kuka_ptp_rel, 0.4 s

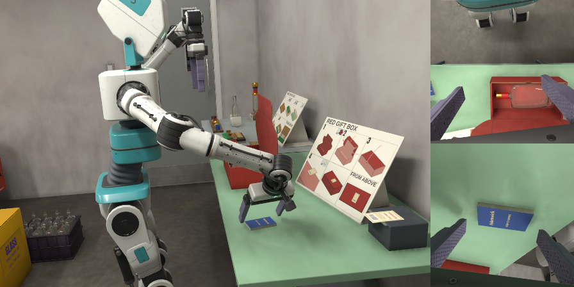R joints 56 72 -77 62 127 -81 -115, 407 -441 37, -4 61 -79, -100 -7 0, 118. L joints 133 8 -86 91 -47 97 -92, 303 -34 420, 0 0 -100, 0 100 0, 128. Torso joints 392. Base. Camera 54 -1516 565, 19 95 -24, 97 -21 -6

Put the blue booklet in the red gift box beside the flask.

R: PTP_REL {A1 -1.66, A2 -1.85, A3 -0.05, A4 -2.10, A5 0.32, A6 1.00, A7 -1.53}
L: PTP_REL {A1 -0.03, A2 -0.06, A3 -0.03, A4 -0.10, A5 -0.02, A6 0.02, A7 -0.05}
